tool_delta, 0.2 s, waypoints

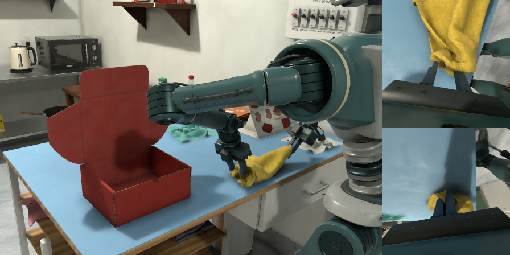R 380 533 1229, -56 79 -27, 45 0 -90, 3. L 173 527 1075, 28 91 31, 73 1 -69, 40. Base. Camera 570, 1 33 94, 100 -3 0

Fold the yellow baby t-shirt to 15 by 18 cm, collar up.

R500500500500500500497 L498497472501498497500 B500500500
